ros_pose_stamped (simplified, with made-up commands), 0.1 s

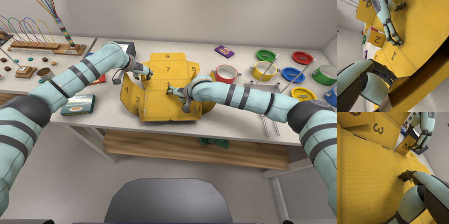R 512 -42 -2, 1 1 -100, 76 66 1, 81, tips 13 -29 91, 17 107 92, 3 110 90. L 614 120 56, 36 15 -92, -17 98 9, 29, tips 13 -18 104, 18 -60 105, 4 -61 105. Base. Head 0 52. Camera 119 0 551, 53 0 -85, 0 -100 0
right_pose: {position: {x: 0.5120, y: -0.0417, z: -0.0017}, orientation: {x: 0.415, y: 0.910, z: 0.004, w: 0.001}}
right_gripper: {position: 0.0806}
right_thumb: {thumb_x: 0.0126, thumb_y: -0.0289, thumb_z: 0.0907}
right_index: {index_x: 0.0171, index_y: 0.1070, index_z: 0.0919}
right_middle: {middle_x: 0.0032, middle_y: 0.1103, middle_z: 0.0900}
left_pose: {position: {x: 0.6139, y: 0.1205, z: 0.0556}, orientation: {x: -0.073, y: 0.978, z: 0.062, w: 0.188}}
left_gripper: {position: 0.0294}
left_thumb: {thumb_x: 0.0129, thumb_y: -0.0185, thumb_z: 0.1044}
left_index: {index_x: 0.0175, index_y: -0.0604, index_z: 0.1053}
left_middle: {middle_x: 0.0035, middle_y: -0.0606, middle_z: 0.1051}
base: {forward: 0.0000, left: 0.0000, turn_left: 0.000}
head: {pan: 0.001, tilt: 0.906}

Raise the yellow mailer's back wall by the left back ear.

right_pose: {position: {x: 0.5116, y: -0.0432, z: -0.0136}, orientation: {x: 0.415, y: 0.910, z: -0.006, w: -0.003}}
right_thumb: {thumb_x: 0.0125, thumb_y: -0.0156, thumb_z: 0.0996}
right_index: {index_x: 0.0170, index_y: 0.0987, index_z: 0.0968}
right_middle: {middle_x: 0.0038, middle_y: 0.1053, middle_z: 0.0930}
left_pose: {position: {x: 0.6153, y: 0.1206, z: 0.0543}, orientation: {x: -0.073, y: 0.978, z: 0.062, w: 0.187}}
left_gripper: {position: 0.0220}
left_thumb: {thumb_x: 0.0129, thumb_y: -0.0220, thumb_z: 0.1044}
left_index: {index_x: 0.0175, index_y: -0.0553, index_z: 0.1053}
left_middle: {middle_x: 0.0035, middle_y: -0.0555, middle_z: 0.1051}
base: {forward: 0.0000, left: -0.0001, turn_left: 0.000}
